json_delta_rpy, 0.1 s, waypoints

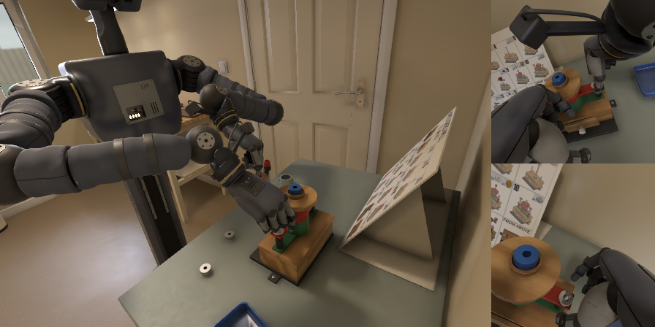R 617 18 146, -2 26 -97, 100 8 0, 31, tips 15 14 125, 16 79 126, 6 43 75, -10 40 66, -21 39 59. L 486 59 193, 7 -25 -97, -96 -26 0, 32, tips 16 -14 124, 15 -79 125, 6 -44 74, -10 -40 66, -21 -39 60. Camera 884 -278 483, -68 59 -43, 70 70 -13

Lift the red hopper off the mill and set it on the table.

{"right": {"position": {"x": -0.5, "y": -0.9, "z": -0.1}, "rotation": {"roll": 0.0, "pitch": -0.2, "yaw": 0.0}, "grip": 0.32, "thumb": {"thumb_x": 0.1, "thumb_y": 0.3, "thumb_z": 0.0}, "index": {"index_x": 0.1, "index_y": 0.0, "index_z": 0.0}, "middle": {"middle_x": 0.0, "middle_y": 0.0, "middle_z": -0.8}, "ring": {"ring_x": -0.1, "ring_y": -0.2, "ring_z": -0.7}, "little": {"little_x": -0.5, "little_y": 0.0, "little_z": -0.5}}, "left": {"position": {"x": 65.6, "y": 60.5, "z": 15.7}, "rotation": {"roll": 0.0, "pitch": 0.1, "yaw": -6.3}, "thumb": {"thumb_x": 0.0, "thumb_y": -0.1, "thumb_z": 0.0}, "index": {"index_x": 0.0, "index_y": -0.1, "index_z": 0.0}, "middle": {"middle_x": -0.2, "middle_y": -0.2, "middle_z": -0.7}, "ring": {"ring_x": -0.1, "ring_y": -0.9, "ring_z": -0.6}, "little": {"little_x": 0.5, "little_y": -0.4, "little_z": 0.2}}}
